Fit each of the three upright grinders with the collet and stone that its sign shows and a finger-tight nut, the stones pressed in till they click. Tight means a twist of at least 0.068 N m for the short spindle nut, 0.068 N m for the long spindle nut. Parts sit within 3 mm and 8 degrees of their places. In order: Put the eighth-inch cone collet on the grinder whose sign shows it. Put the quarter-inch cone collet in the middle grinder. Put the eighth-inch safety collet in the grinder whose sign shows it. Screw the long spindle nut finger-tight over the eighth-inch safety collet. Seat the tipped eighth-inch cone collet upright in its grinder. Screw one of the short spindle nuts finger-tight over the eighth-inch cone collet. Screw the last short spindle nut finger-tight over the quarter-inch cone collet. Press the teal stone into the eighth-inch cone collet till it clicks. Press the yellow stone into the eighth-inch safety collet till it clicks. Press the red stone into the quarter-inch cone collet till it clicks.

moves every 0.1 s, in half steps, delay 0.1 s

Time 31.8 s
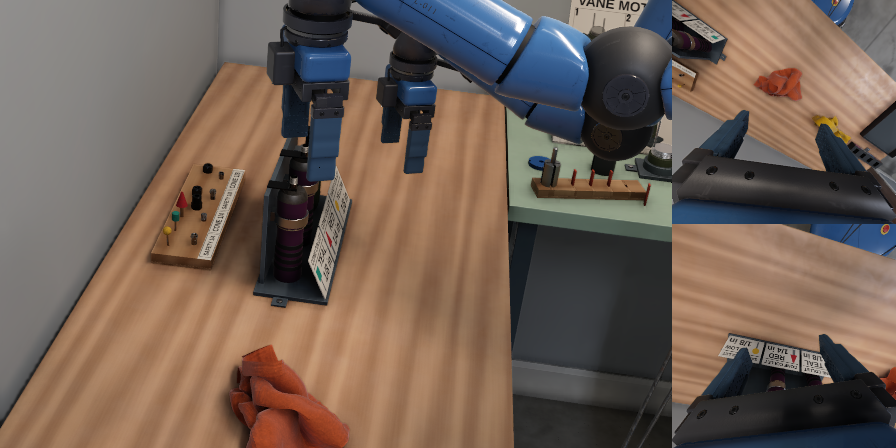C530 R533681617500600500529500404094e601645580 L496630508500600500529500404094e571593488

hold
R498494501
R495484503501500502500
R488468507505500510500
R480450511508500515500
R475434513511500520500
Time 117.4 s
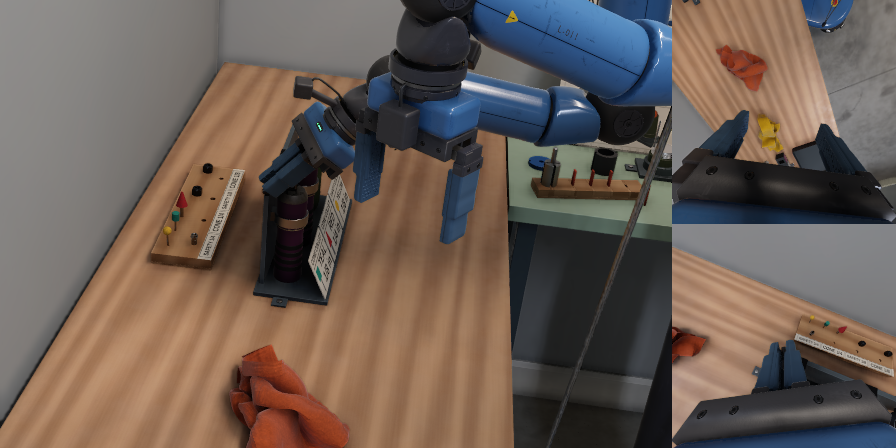C530 R484681585430571493465474590008e604645593 L521627474500600500575500434094e595591497

hold
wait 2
R500494500
R500488500
R500484500
R502482501504496499500
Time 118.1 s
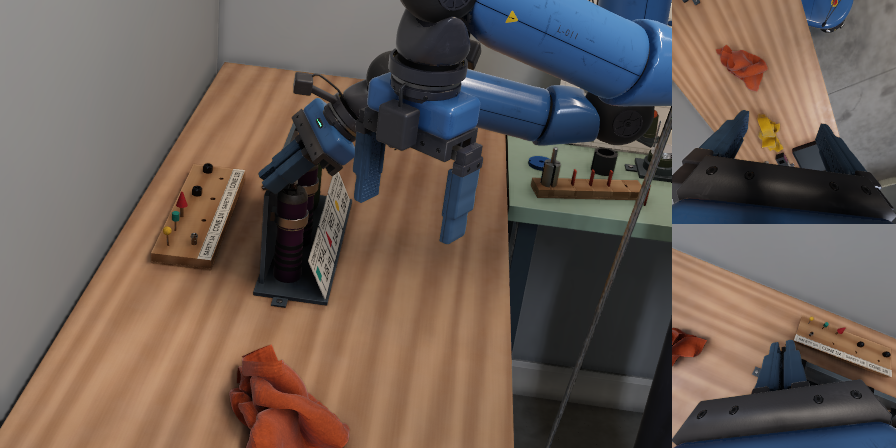C530 R484679585430571493465474590008e604645593 L521627474500600500575500434094e595591497

R502476501515488500500
R502470501525482499500
R504470501540472499500
R506472502551462497500
R509478505556458496500
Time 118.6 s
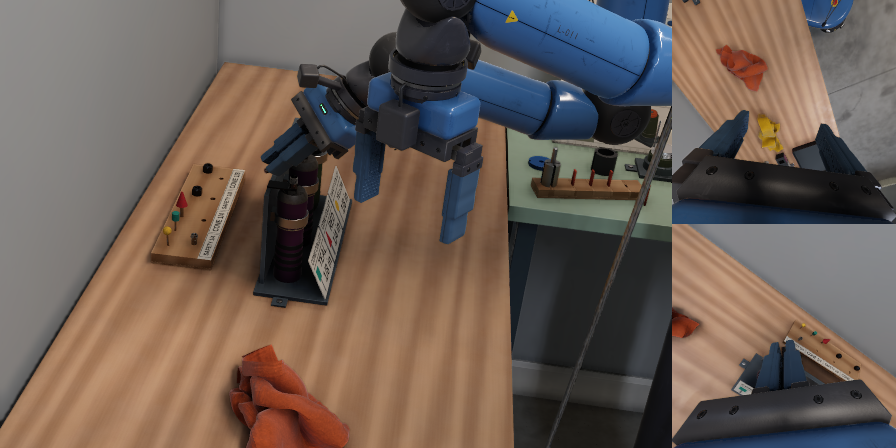C530 R485672585432573500446450568008e603645593 L521627474500600500575500434094e595591497

R511482505558456494500
R515486507559456493500
R517488507557456490500
R519492508558454488500
R518494510558454486500
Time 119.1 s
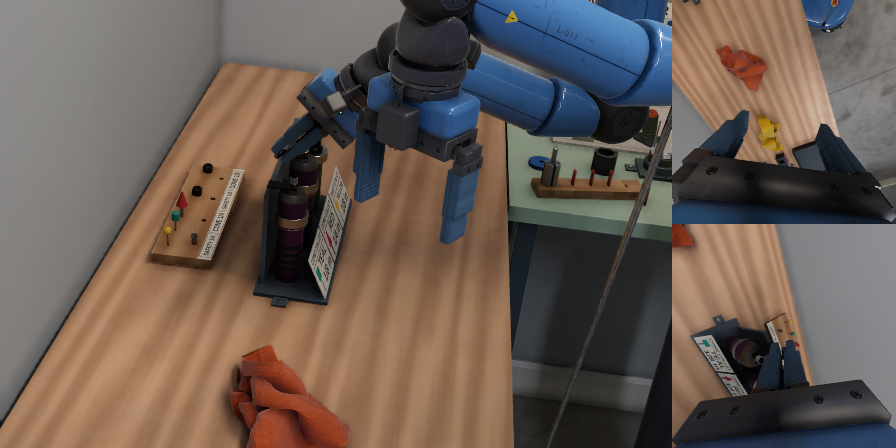C530 R489668587435575512425434505008e603645594 L521627474500600500575500434094e595591497

R518498510557454484500
R519500508555454483500
R519504508556454481500
R517506507556456481500
R511510505554456479500
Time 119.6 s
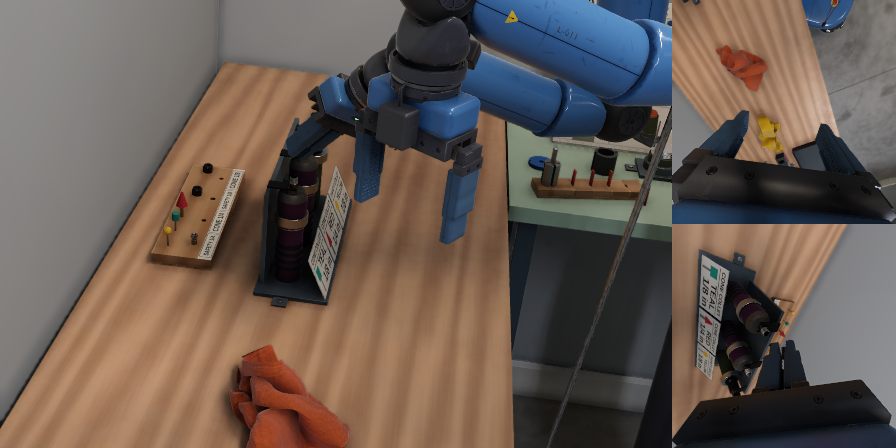C530 R494668589438575525429461441008e604645595 L521627474500600500575500434094e595591497

R508512502551456478500
R504514501542464479500
R502516501534472485500
R500516500522482490500
R502512501510492495500
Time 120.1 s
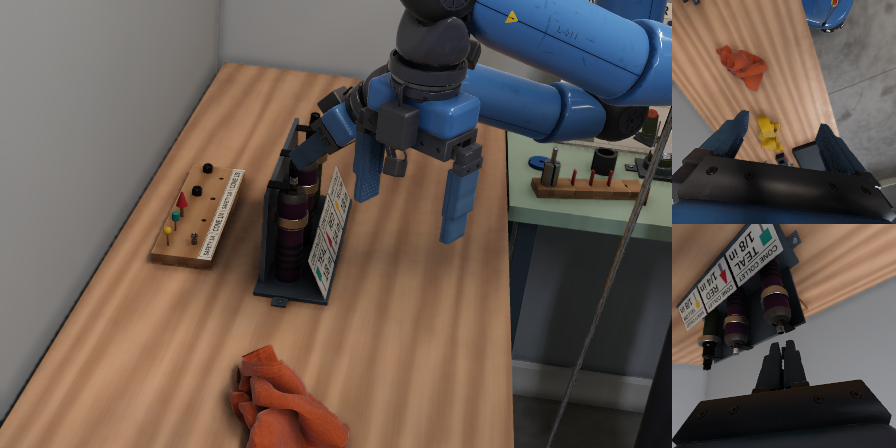C530 R495673590441573534448499414008e603645596 L521627474500600500575500434094e595591497

R502510501
R500508500
R500504500
hold
hold
hold
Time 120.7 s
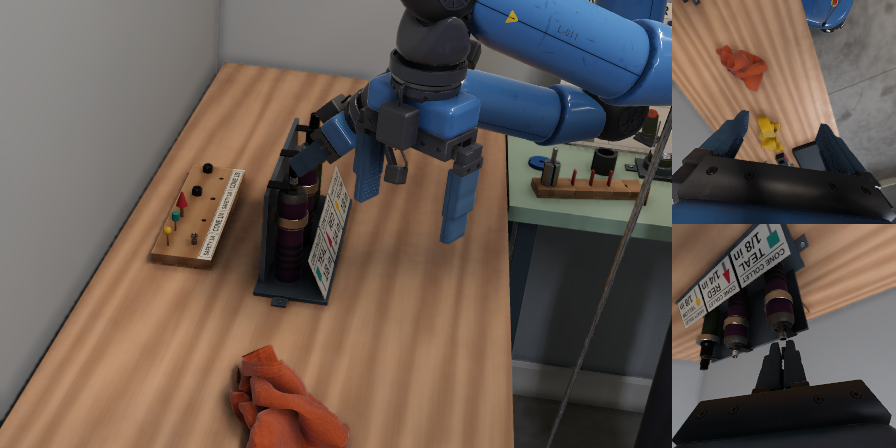C530 R495674590442573534449500414008e603645596 L521627474500600500575500434094e595591497

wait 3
R500506500
R500514500
R502514501
R502510501
R500510500
R500510500
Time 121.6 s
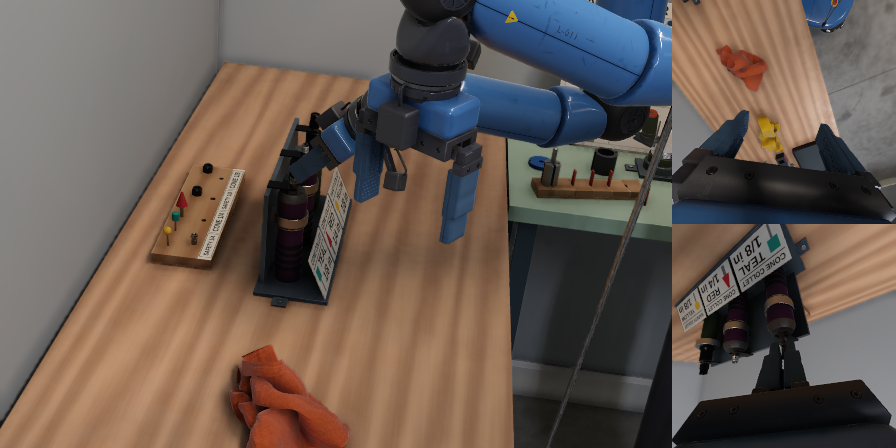C530 R495677590442573535449500414008e604645596 L521627474500600500575500434094e595591497

R500508500
R502506501
hold
R500500500
hold
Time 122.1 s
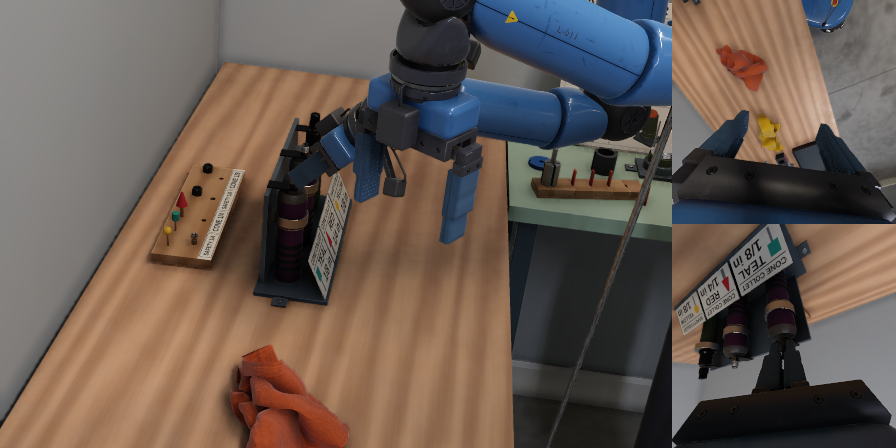C530 R495679590442573534449500414008e604645596 L521627474500600500575500434094e595591497

hold
R500502500
R500502500500500500511
hold
hold
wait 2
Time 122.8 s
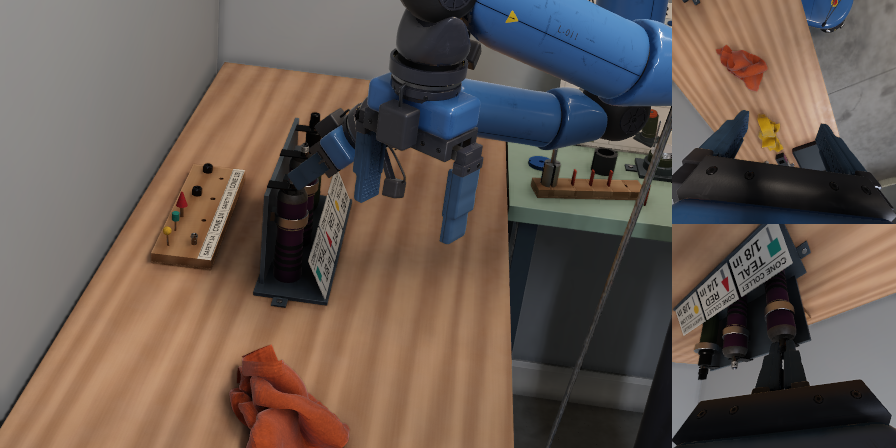C530 R495680590442573535449500414012e604645596 L521627474500600500575500434094e595591497

hold
R502500501
hold
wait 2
R500492500
R500484500
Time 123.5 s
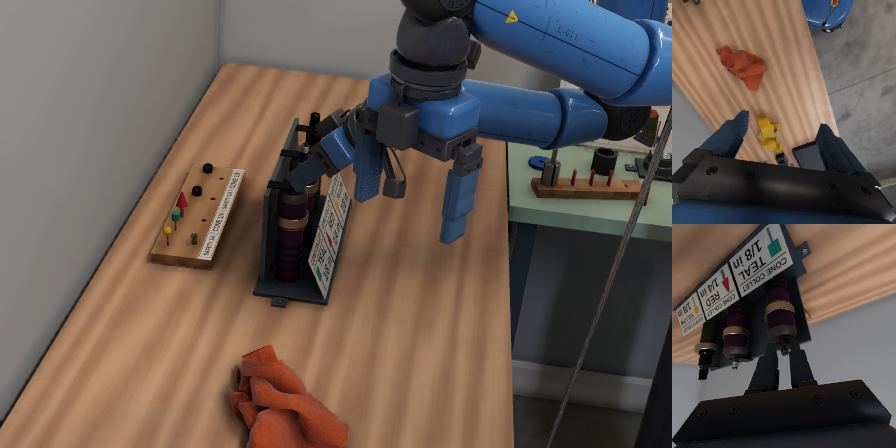C530 R495680590442573535449500414019e604645596 L521627474500600500575500434094e595591497

R500478500
R499472502500498500510
R496462505501496498500
R493458508504494493500
R486468519508486486500
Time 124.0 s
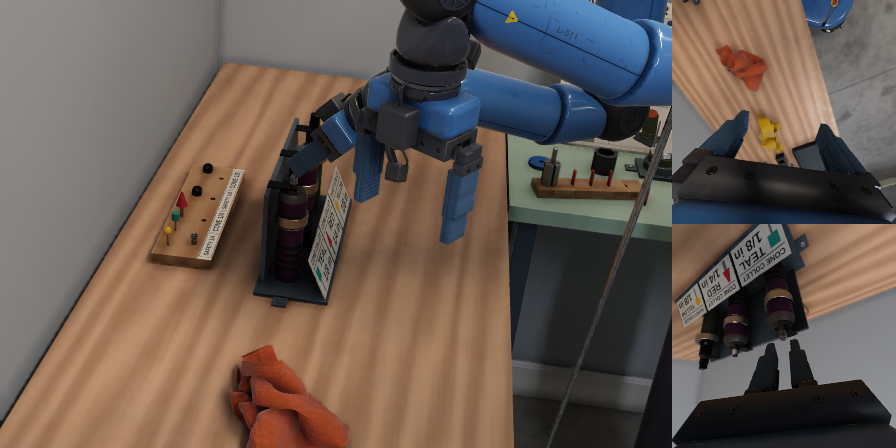C530 R494672590442574534451501413019e602645595 L521627474500600500575500434094e595591497

R479482529512478481500
R469492541514468475500
R462496549516460469500
R461498555516458467500
R458500556516456467500
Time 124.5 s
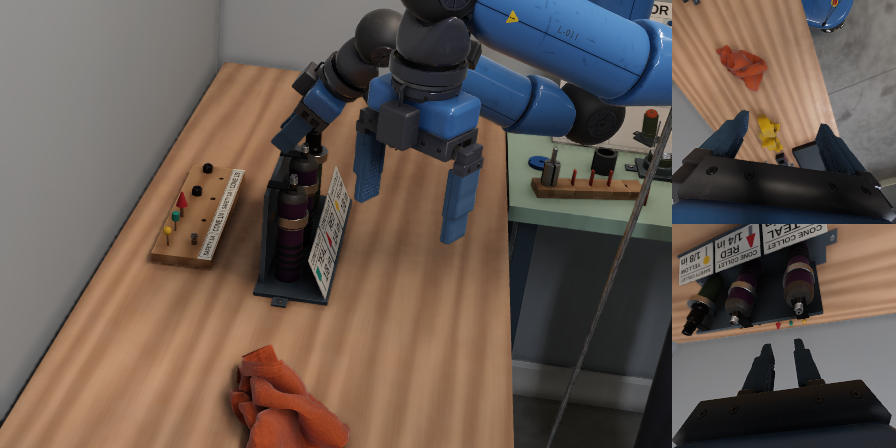C530 R486668601451582528480521404029e588645592 L521627474500600500575500434094e595591497

R457502558516452469500
R457504558514450469500
R460508557511452470500
R460510557509450471500
R458512556508448473500
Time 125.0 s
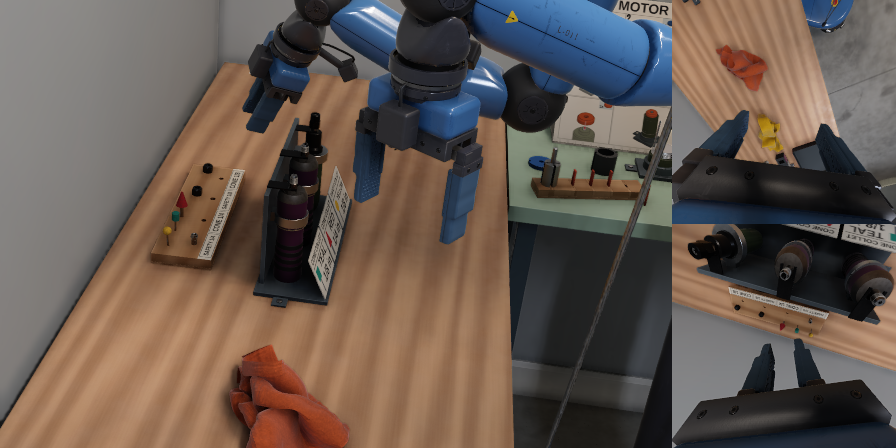C530 R474670617466592520532531410029e567641596 L521627474500600500575500434094e595591497

R458514556506448475500
R460516557506448475500
R461516555503448476500
R462516551501448477500
R465514548498446479500
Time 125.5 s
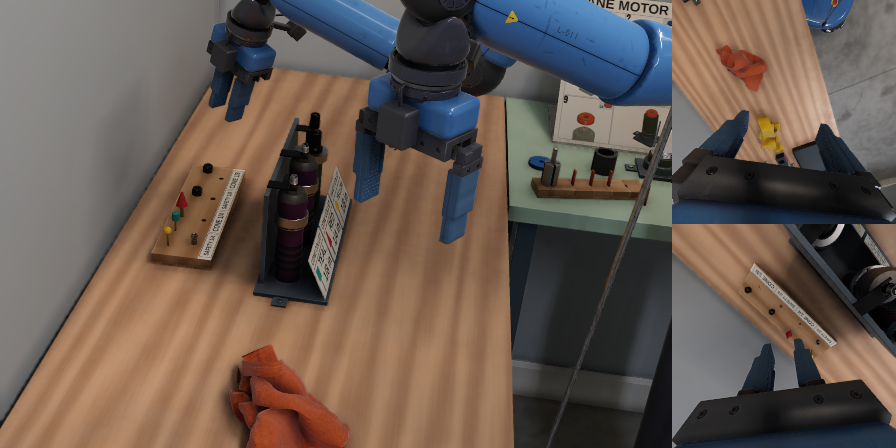C530 R463674632482598510577520440029e547631606 L521627474500600500575500434094e595591497

R468512543498446480500
R472512538497448482500
R479510529496456484500
R485506521495464488500
R492502514496476493500
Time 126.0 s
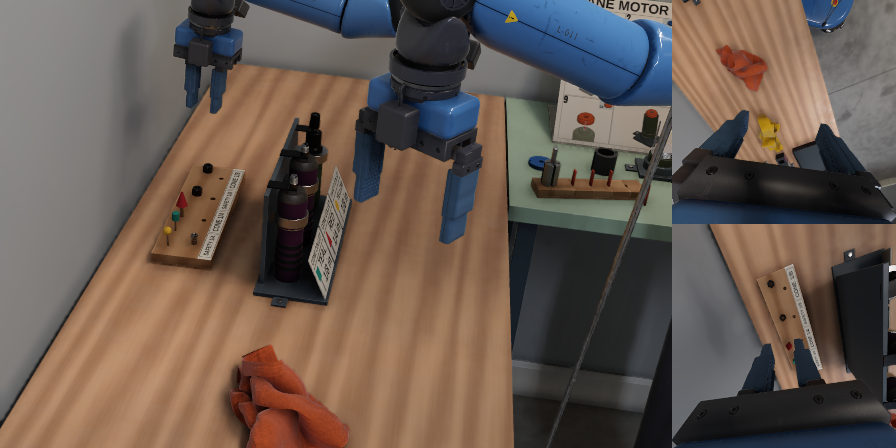C530 R455678642497600502598503481029e531616615 L521627474500600500575500434094e595591497

R495500509497486495500
R499500504
hold
R500500500
hold
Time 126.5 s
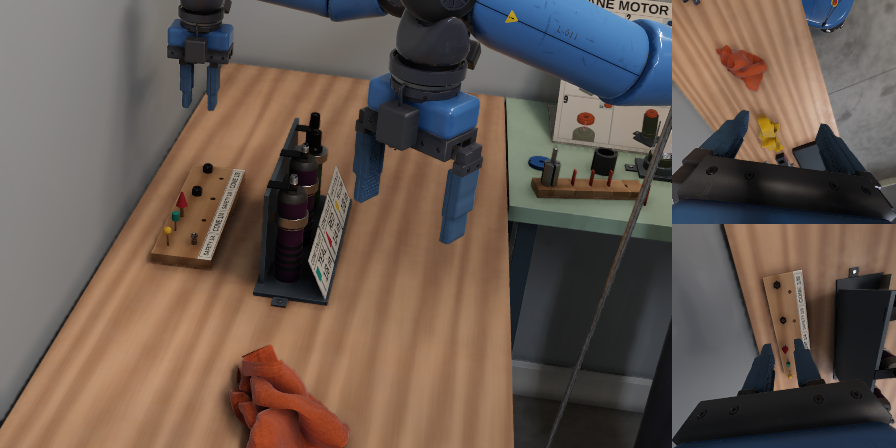C530 R454678644500600500600500491029e528613617 L521627474500600500575500434094e595591497

hold
R500508500e500510500 L500508500e500508500
R500522500e500524500 L500522500e500522500
R500536500e500538500 L502536501e500536500
R500546500e500542500 L500546500e502544501
R500554500e500542500 L500554500e502546501
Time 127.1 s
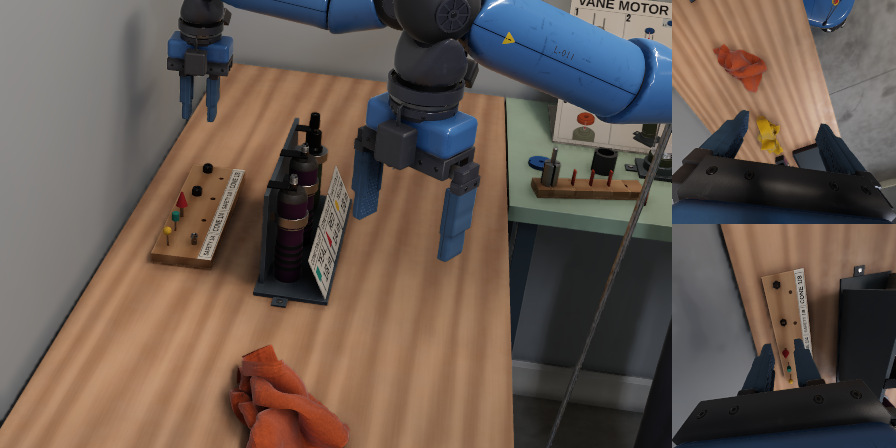C530 R454686644500600500600500491029e528620617 L521635474500600500575500434094e595598497

R500548500e500542500 L500548500e502544501
R500540500e500542500 L500542500e500542500
R500538500e500542500 L500538500e500540500
R502540501e500542500 L502540501e500542500
R502538501e502542501 L502538501e500542500
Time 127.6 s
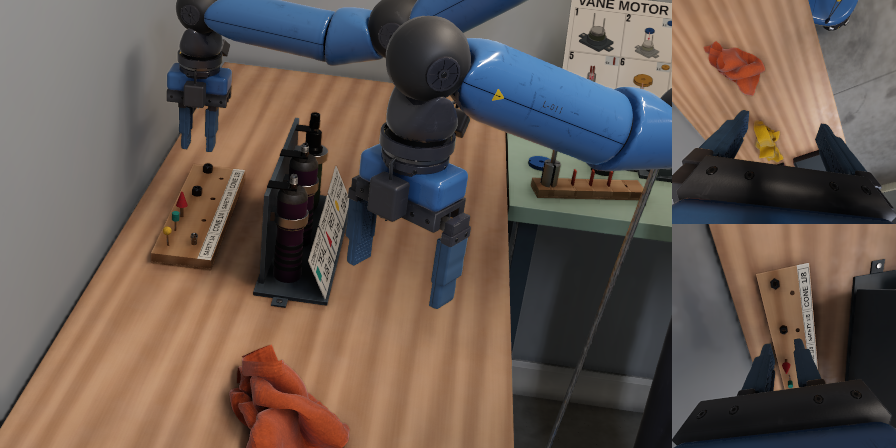C530 R454699644500600500600500491029e528632617 L521648474500600500575500434094e595610497

R500534500e502542499 L500534500e500538500
R500524500e502540499 L500524500e498532499
R500510500 L500510500
hold
hold
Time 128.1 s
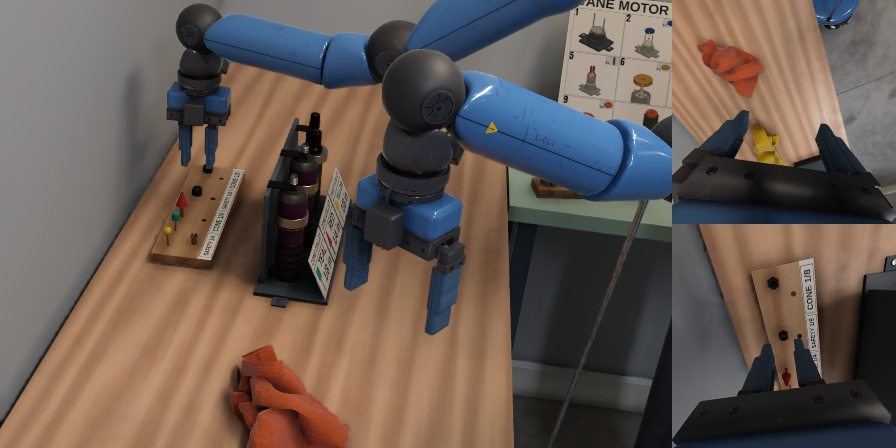C530 R453704644500600500600500491029e528639617 L521653474500600500575500434094e595617497

L504502501
hold
R500504500
R500512500
R500522500
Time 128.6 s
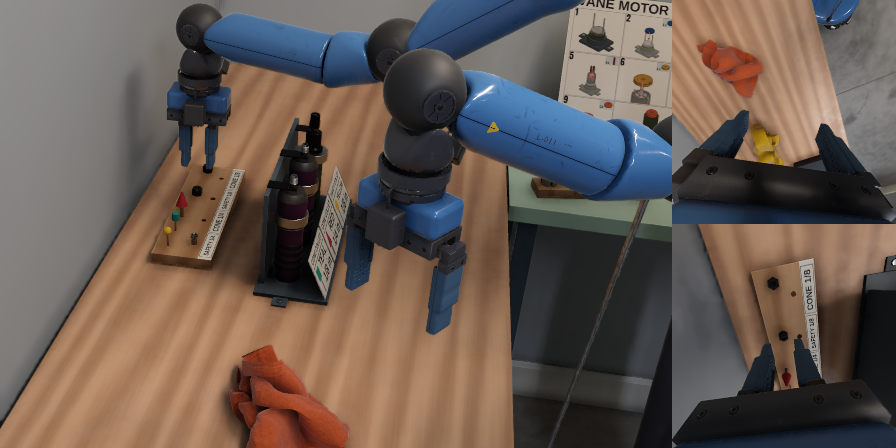C530 R453705644500600500600500491029e528639617 L521653474500600500575500434094e595617497

R502538501500502500500
R502550501
R500546500500502500500
R500532500
R500516500
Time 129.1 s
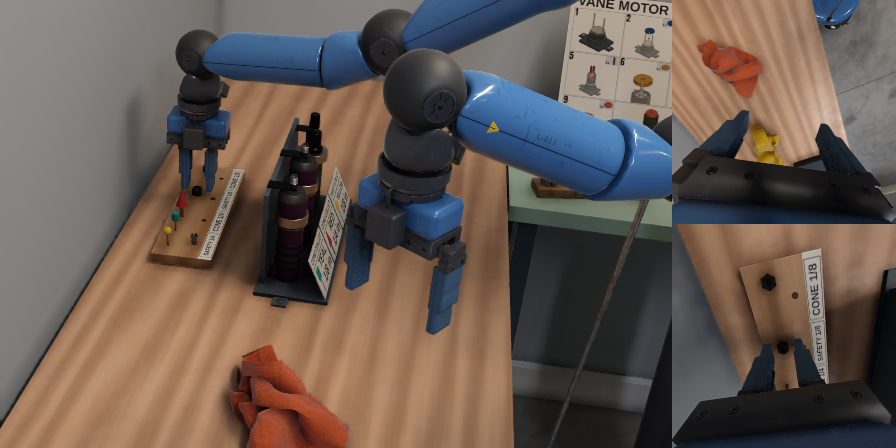C530 R454716644501600500599499489029e525635618 L521653474500600500575500434094e595617497

R500508500
R500502500
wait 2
R500500500500500500480
hold
R500498500
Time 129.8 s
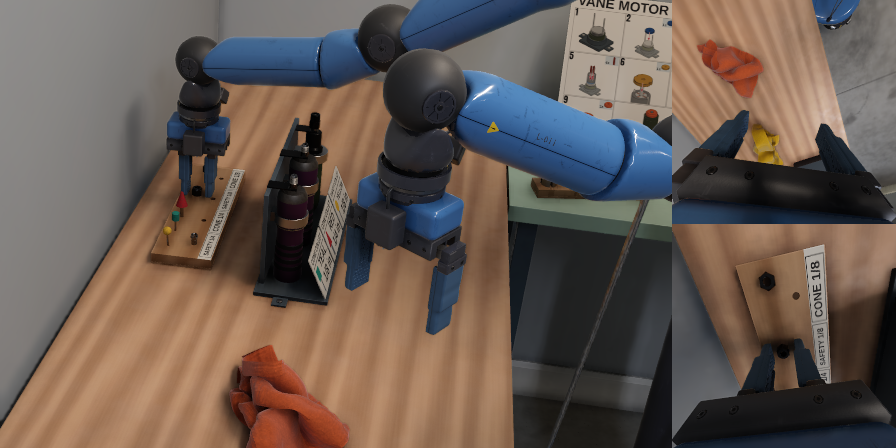C530 R454718644500600500599500489029e525634618 L521653474500600500575500434094e595617497

hold
hold
hold
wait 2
R500496500 L500496500
R500484500e504492499 L500486500e500486500
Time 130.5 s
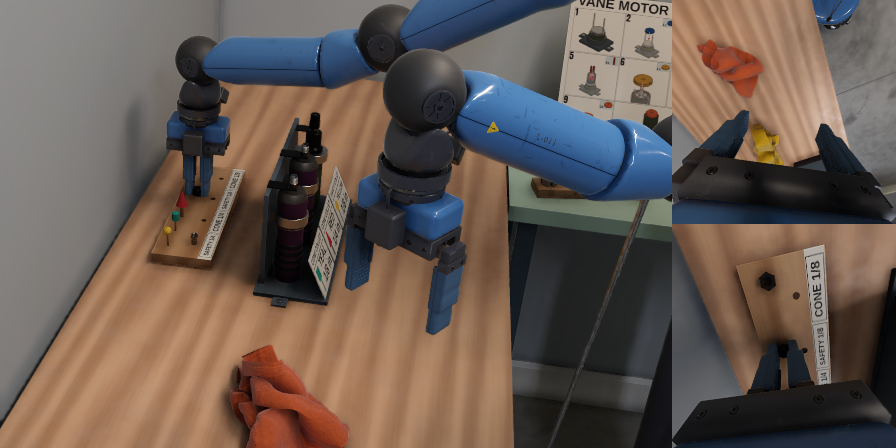C530 R454717644500600500599500489015e525634618 L521653474500600500575500434094e595617497

R500470500e504476499 L500470500e500470500
R502456501e505470497 L502456501e500460500
R502452501e507470498 L502452501e500460500
R502462499500500500500e502468499 L502460501e500464500
R502466499e500464500 L500466500e500464500
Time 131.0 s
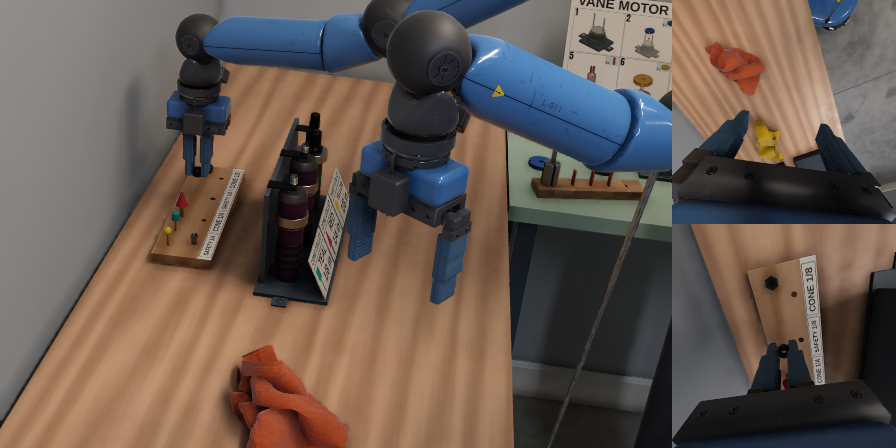C530 R453706644500600500599500489015e526627617 L521642474500600500575500434094e594607497

R500462500e502462499 L500464500e500462500
R500460500e500462500 L500462500e500462500
R502462501e500462500 L502462499e500462500
R502464501e500460500 L502462499e500462500
R500462500e500460500 L502462501e500462500
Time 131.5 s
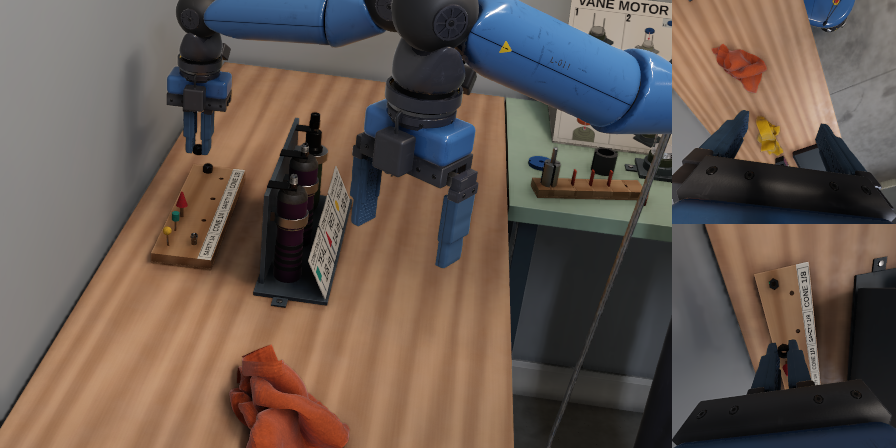C530 R454696644500600500599500489015e526616617 L521632474500600500575500434094e594596497

R500466500e498460499 L500466500e500464500
R500476500e495456503 L500478500e502470501
Re496474501 L500492500
hold
hold
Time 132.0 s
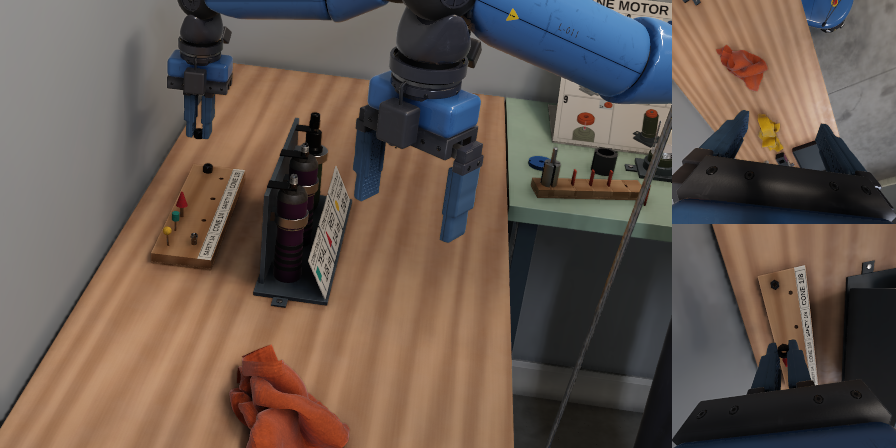C530 R454691644500600500599500489015e525608618 L521627474500600500575500434094e595590497

hold
hold
R502486499
R504472495500496500500
R513460483500484500500
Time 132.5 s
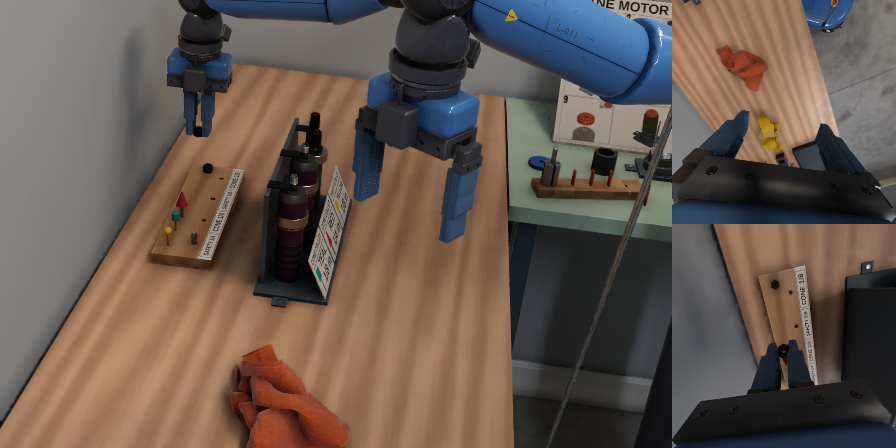C530 R454688644500600500600500490015e527611617 L521627474500600500575500434094e595590497

R524450468500472500500
R540450449500458500500
R552454436500444500500
R559464428501438498500
R560472424499436498500
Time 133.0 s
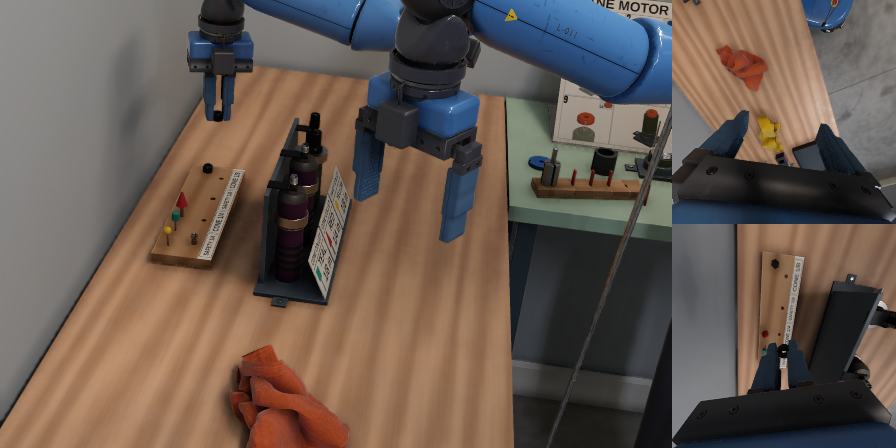C530 R465676629499600501594500533015e542627607 L521627474500600500575500434094e595590497

R561482420499436498500
R561490420499436498500
R561496420500436500500
R564500419500438500500
R563500421499438502500
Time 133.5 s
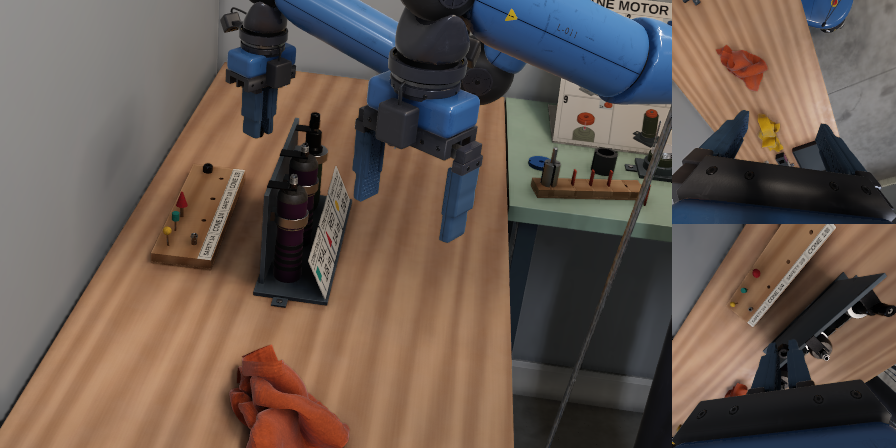C530 R480673610499600501564500577015e555636599 L521627474500600500575500434094e595590497

R560500424500440506500
R554500433500448506500
R543500446501458504500
R528500462501472502500
R517502478500484500500
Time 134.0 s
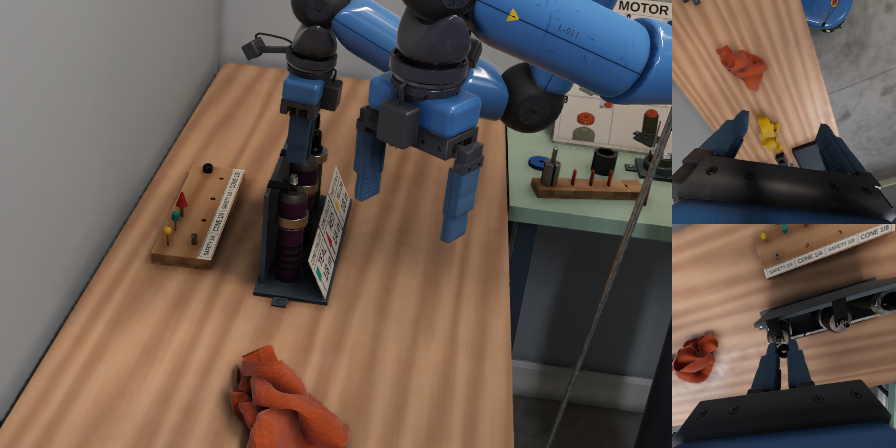C530 R495673591494600501519501598015e574643592 L521627474500600500575500434094e595590497

R507502490498492499500
hold
R500498500
hold
hold
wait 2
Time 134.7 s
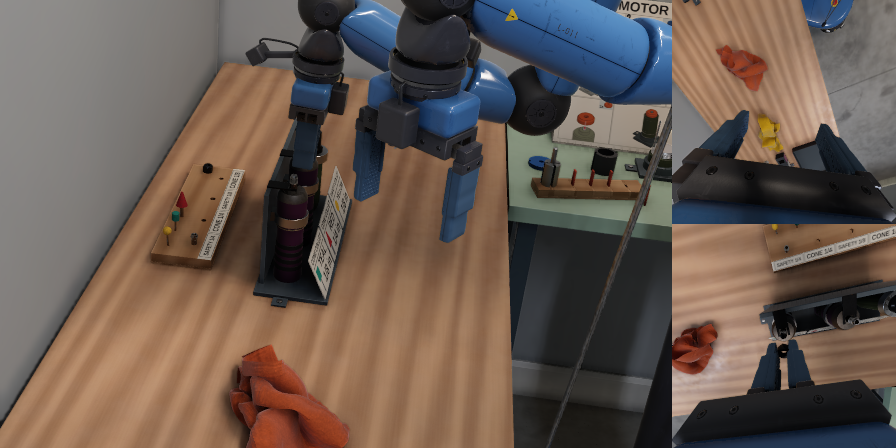C530 R496673590494600499515501599015e574643592 L521627474500600500575500434094e595590497

R495506503501500498500
R489510503502500494500
R487514502500500492500
R489516503500500494500
R493514502499500496500
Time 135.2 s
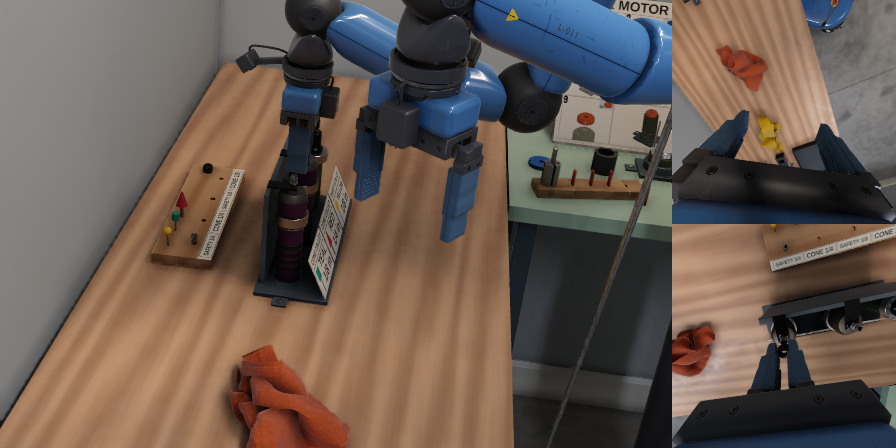C530 R494676590499600500515500599015e570642592 L521627474500600500575500434094e595590497

R498514501
R500512500
R502510501
hold
hold
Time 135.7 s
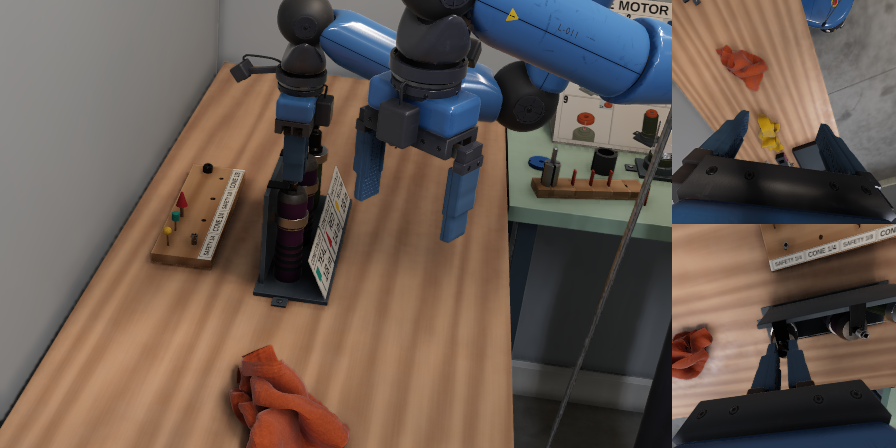C530 R493679591500600500515500599015e570642592 L521627474500600500575500434094e595590497

hold
R502504501500544500500
R502504501500588500500
R502504501500604500500
R502504501500608500500
R502504501500610500500
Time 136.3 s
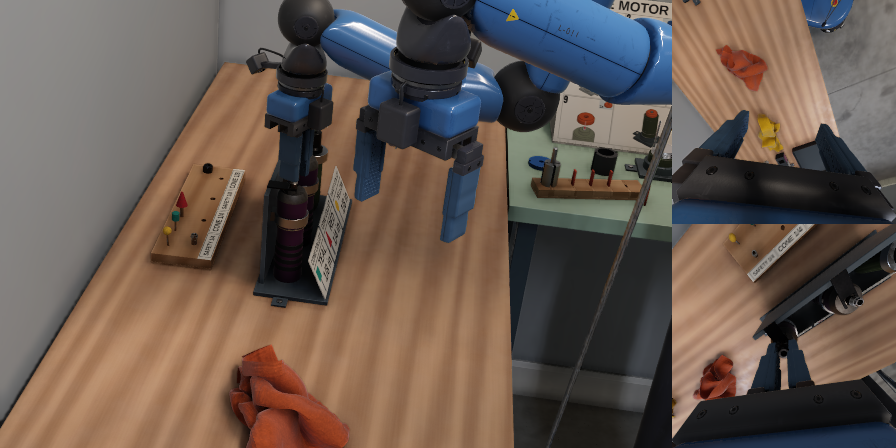C530 R493679591499600500570500571015e570642592 L521627474500600500575500434094e595590497

R502504501500610500500
R502504501498610499500
R502504501498610499500
R502504501500612500500
R502504501501612498500
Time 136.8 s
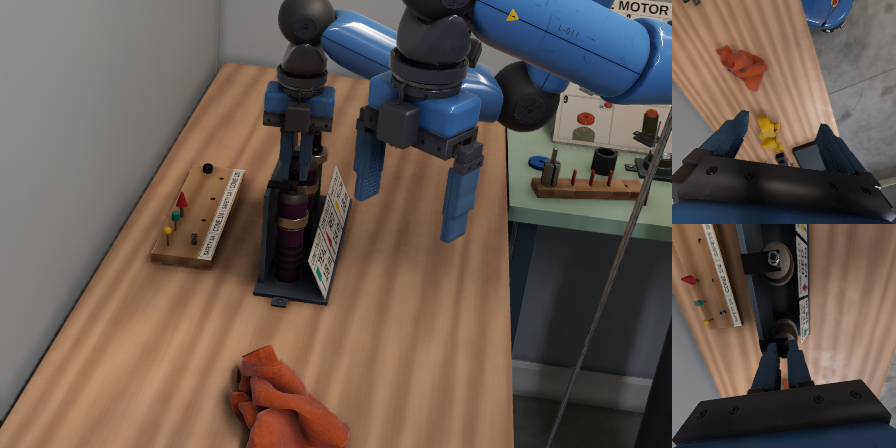C530 R493679591499600500597501475015e570642592 L521627474500600500575500434094e595590497

R502504501498610499500
R502504501500610500500
R502504501500610500500
R502502501500610500500
R502502501498610499500
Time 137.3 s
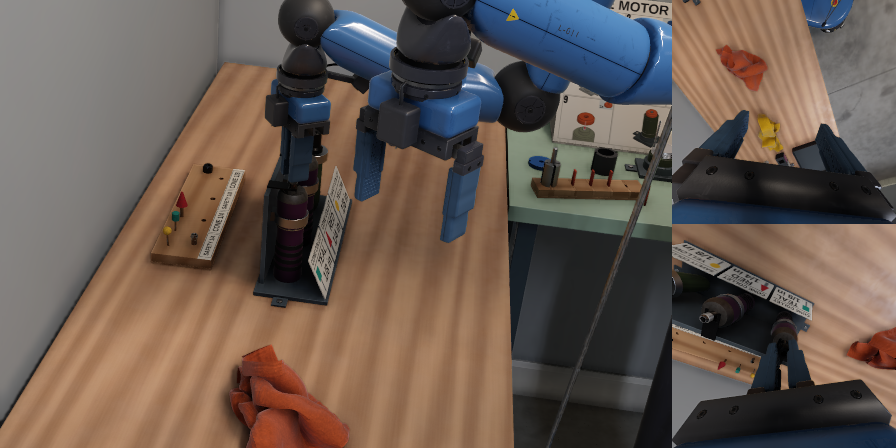C530 R493679591499600500527500404015e570642592 L521627474500600500575500434094e595590497

R502502501498610499500
R502502501500610500500
R502502501500610500500
R502502501500610500500
R502502501500610500500
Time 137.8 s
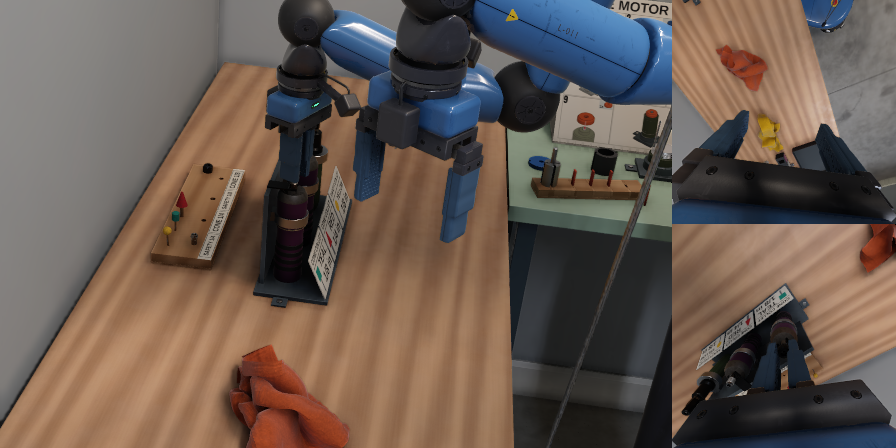C530 R493679591500600500430500429015e570642592 L521627474500600500575500434094e595590497

R502502501500610500500
R502502501498610499500
R502502501500610500500
R502502501500610500500
R502502501500608500500
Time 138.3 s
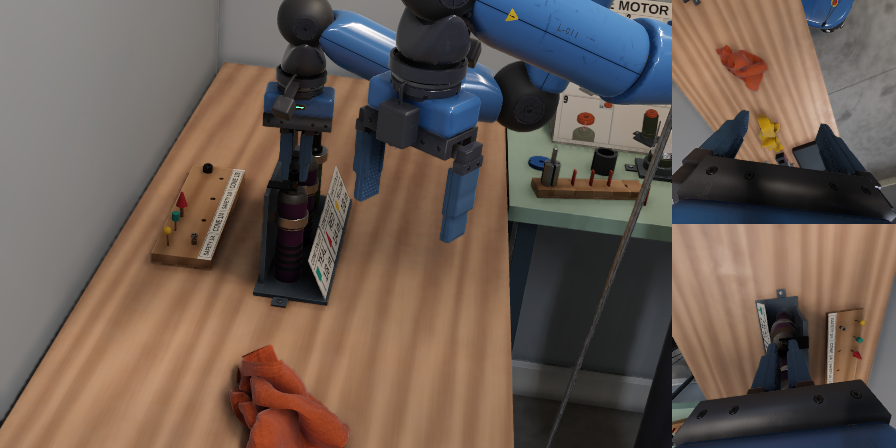C530 R493679590500600500403500525015e570642592 L521627474500600500575500434094e595590497

R502502501500608500500
R502502501500610500500
R502502501500604500510
R502502501500576500508
R502502501500538500500
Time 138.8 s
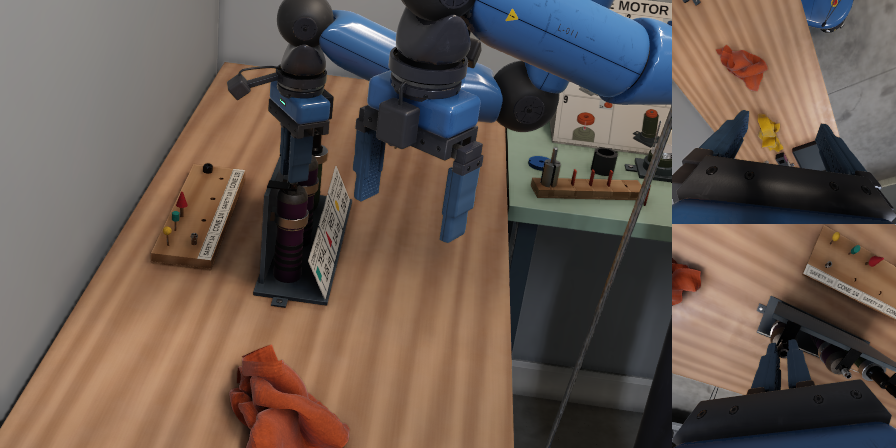C530 R493679591500600500468500595015e570642592 L521627474500600500575500434094e595590497

R502502501500476500500
R502502501500422500500
R500500500500398500500
R500498500500392500500
R500498500500390500500
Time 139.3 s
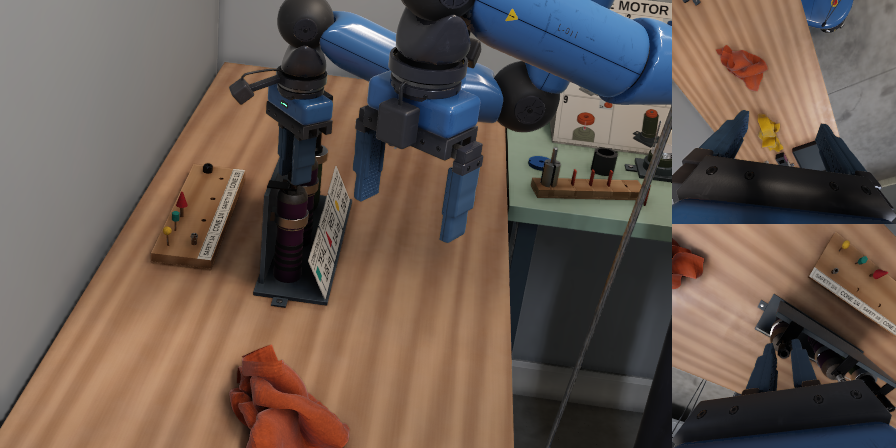C530 R493679591500600500427500568023e570642592 L521627474500600500575500434094e595590497

R502498501500390500500
R502500501500392500500
R500500500500392500500
R500500500500390500500
R500500500500390500500
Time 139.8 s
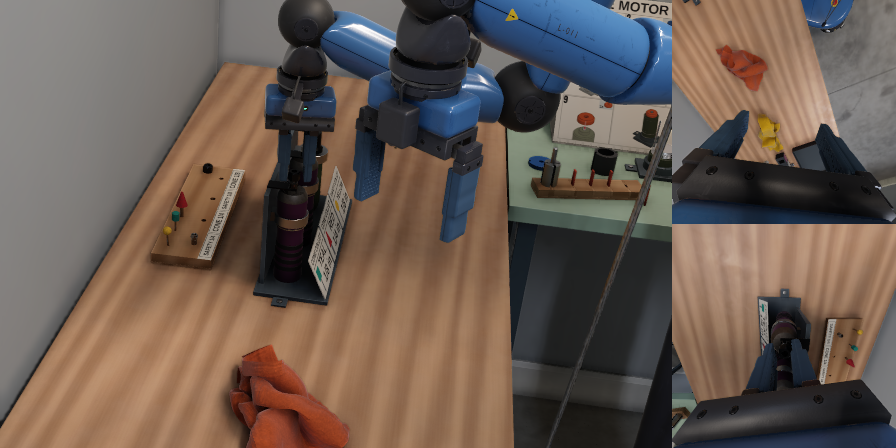C530 R493679591500600500404500471023e571642592 L521627474500600500575500434094e595590497

R500500500500392500500
R500498500500392500500
R500498500500390500500
R500500500500390500500
R502500501501392498500
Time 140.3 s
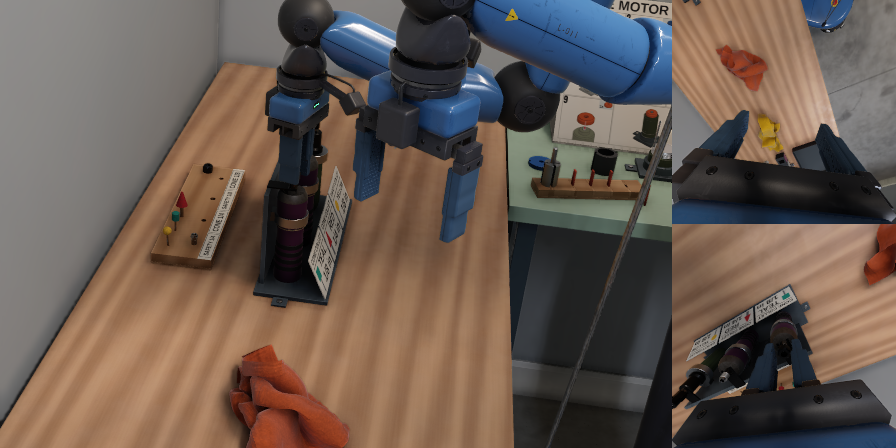C530 R493679590500600500478499403023e570642592 L521627474500600500575500434094e595590497

R502498501502392501500
R500498500500390500500
R500500500500390500500
R500500500500392500500
R502500501500392500500
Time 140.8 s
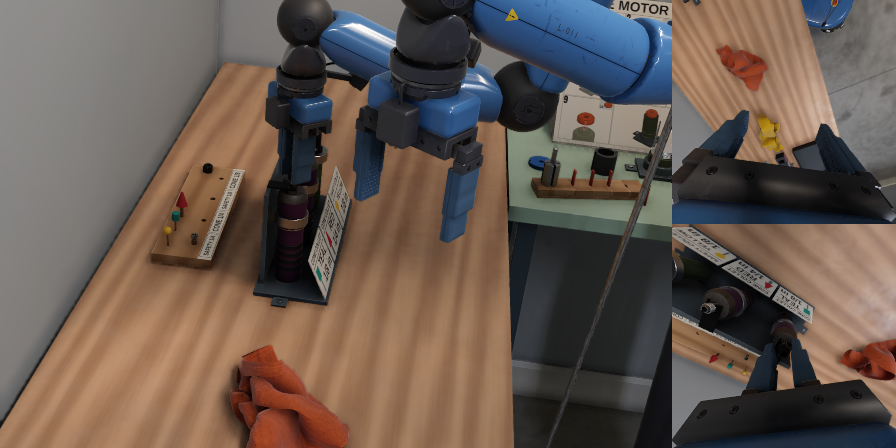C530 R493679591500600500573500431023e570642592 L521627474500600500575500434094e595590497

R500500500500390500500
R500500500500390500500
R500498500500390500500
R502498501500390500500
R500500500500392500500
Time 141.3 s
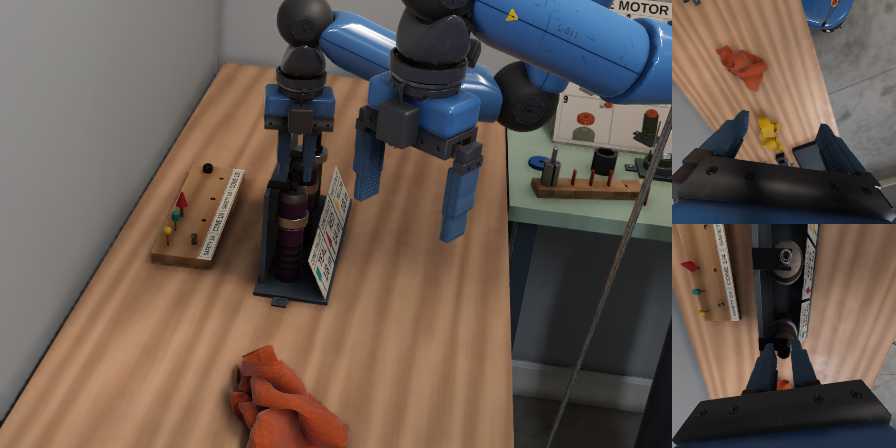C530 R493679591500600500596500529023e570642592 L521627474500600500575500434094e595590497

R500500500500392500500
R500498500500392500500
R502498501500396500486
R502500501499422502500
R500500500499456502500
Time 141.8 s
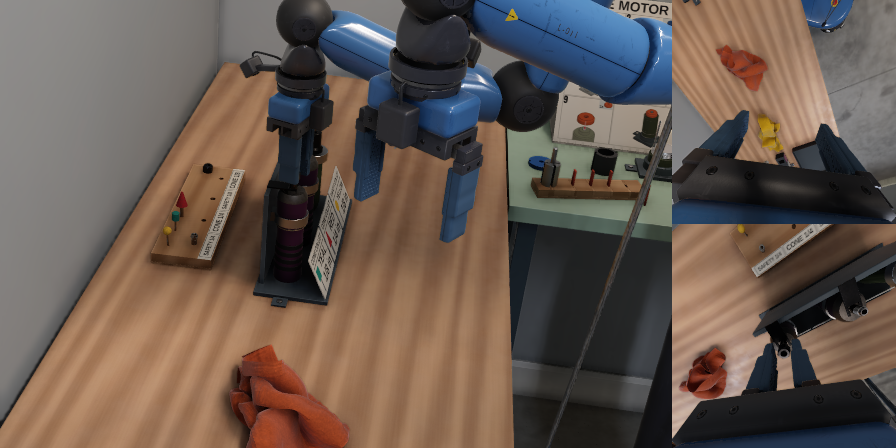C530 R493679591500600500535500594023e570642592 L521627474500600500575500434094e595590497

R500500500500480500500
hold
hold
hold
hold
R500500500500544500500
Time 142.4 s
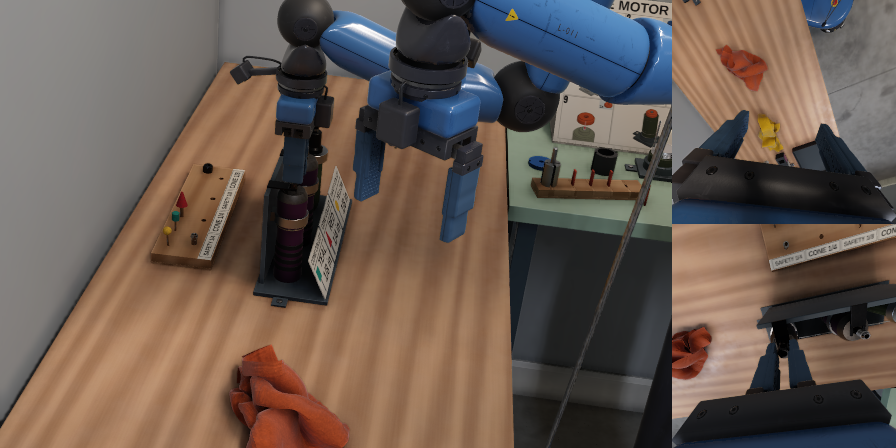C530 R493679591500600500515500599017e570642592 L521627474500600500575500434094e595590497

R500500500500588500500
R500500500500604500500
R502500501500608500500
R502500501500610500500
R502500501500610500500
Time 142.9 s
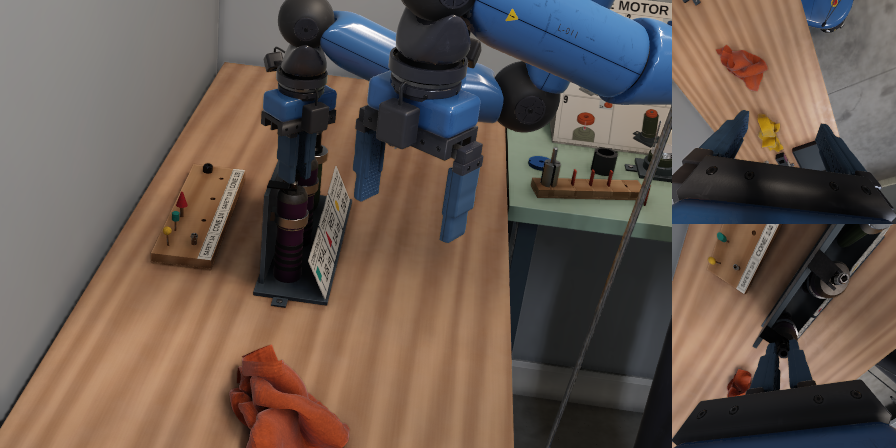C530 R493679590500600500589500545017e571642592 L521627474500600500575500434094e595590497

R502500501500608500500
R502500501500608500500
R502500501500610500500
R502500501500610500500
R502500501500608500500
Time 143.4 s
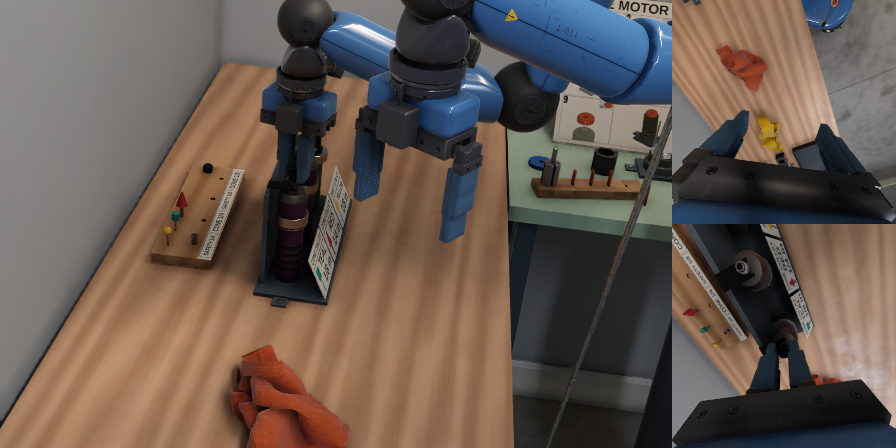C530 R493679590500600500584500446017e570642592 L521627474500600500575500434094e595590497

R502500501500608500500
R502500501500610500500
R502500501500610500500
R502500501500610500500
R502500501500610500500
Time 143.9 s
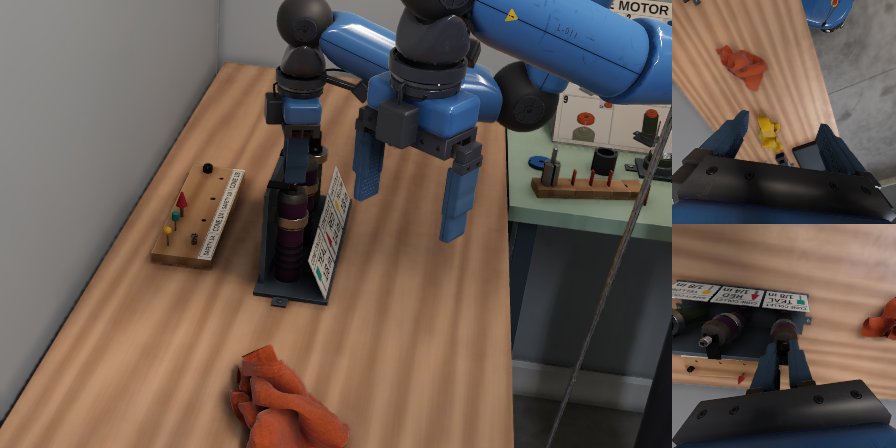C530 R493679591500600500495500400017e570642592 L521627474500600500575500434094e595590497

R502500501500608500500
R502500501500608500500
R502500501500610500500
R502500501499610502500
R502500501500610500500
